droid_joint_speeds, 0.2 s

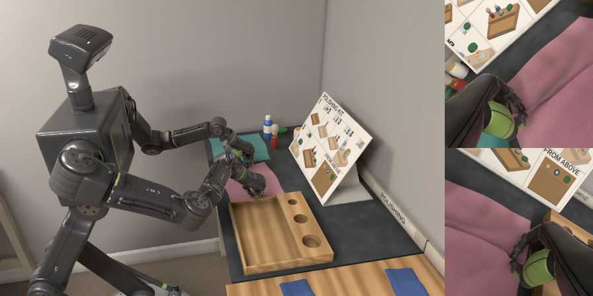R joints 57 -3 -83 71 22 -69 79, 509 141 13, -1 14 -99, 100 6 0, 0, tips 18 39 121, 23 52 122, 6 45 63, -10 42 57, -22 42 51. L joints 10 32 -4 101 25 -71 14, 495 341 13, 0 0 -100, -100 -7 0, 0, tips 17 -39 121, 18 -52 122, 7 -44 64, -10 -41 57, -21 -41 52. Torso joints 440. Base. Camera 405 -964 880, 0 86 -51, 100 -3 -7

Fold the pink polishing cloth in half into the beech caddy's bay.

[0.00, 0.00, 0.00, 0.00, 0.00, 0.00, 0.00, 1.00, 0.000, 0.000, 0.000, 0.000, -0.005, -0.003, 0.000, 0.000, 0.000, 0.000, 0.000, 0.000, 0.000, 0.000, 0.000, 0.01, 0.00, 0.00, -0.02, 0.00, 0.01, -0.01, 1.00, 0.002, -0.008, -0.001, 0.000, 0.005, -0.001, 0.000, -0.005, -0.005, -0.002, -0.004, -0.005, 0.000, 0.000, 0.000, 0.000, 0.000, 0.000, 0.00]
